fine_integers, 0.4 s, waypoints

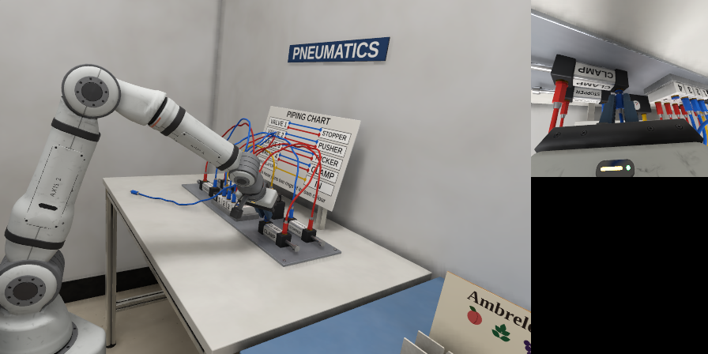R 557 -305 891, 69 -5 -72, 6 100 0, 13. Base. Camera -343 -658 1240, 90 37 -24, 40 -91 11
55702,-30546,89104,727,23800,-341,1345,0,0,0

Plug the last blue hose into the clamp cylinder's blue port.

55723,-30561,87335,737,23974,-322,45,-17,-2,-1
